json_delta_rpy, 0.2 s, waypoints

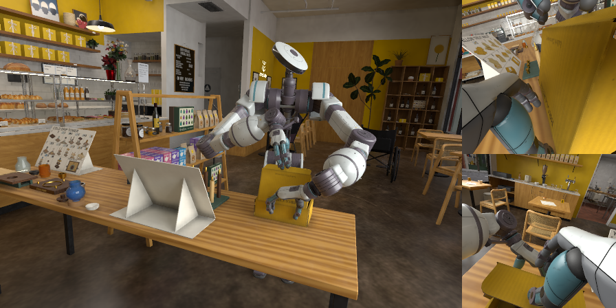R 679 37 247, 17 35 -92, 98 -18 11, 42, tips 22 27 153, 30 90 154, 6 90 154. L 771 45 59, -34 -15 -93, 6 98 -18, 80, tips 21 -7 153, 30 -108 154, 5 -108 154. Base. Camera 1881 58 530, -95 -22 -21, -23 97 4

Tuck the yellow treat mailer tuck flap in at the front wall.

{"right": {"position": {"x": -26.5, "y": 5.3, "z": -26.4}, "rotation": {"roll": -0.5, "pitch": -3.1, "yaw": 0.0}, "grip": 0.37, "thumb": {"thumb_x": -0.3, "thumb_y": -1.3, "thumb_z": 0.2}, "middle": {"middle_x": -0.1, "middle_y": 0.2, "middle_z": 0.1}}, "left": {"position": {"x": -0.3, "y": -0.1, "z": 0.0}, "thumb": {"thumb_x": 0.1, "thumb_y": 0.3, "thumb_z": 0.0}, "index": {"index_x": 0.0, "index_y": -0.2, "index_z": 0.0}, "middle": {"middle_x": 0.0, "middle_y": -0.2, "middle_z": 0.0}}, "base": {"forward": -0.1, "left": 0.0, "turn_left": 0.0}}
